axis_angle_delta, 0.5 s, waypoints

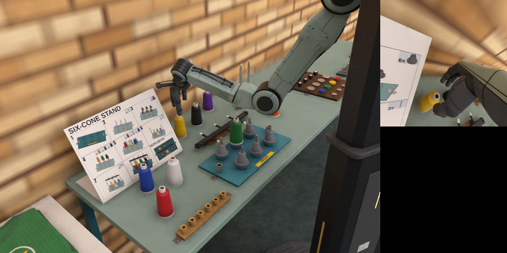R 597 347 970, 3 -1 -100, 98 -22 3, 62, tips 19 16 149, 31 96 150, 8 97 150, -13 49 80. Base. Camera -668 752 1667, 80 -29 -52, -38 -92 -7

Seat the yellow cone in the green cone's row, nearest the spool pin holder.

position: 0.1 -0.1 -1.4; rotation: 0.64 -0.77 -0.01 0.2; gripper: 5.6; thumb: 0.0 0.3 0.0; index: 0.0 -0.2 0.0; middle: 0.0 -0.2 0.0; ring: 0.0 0.0 -0.1
base: 0.0 0.0 0.0
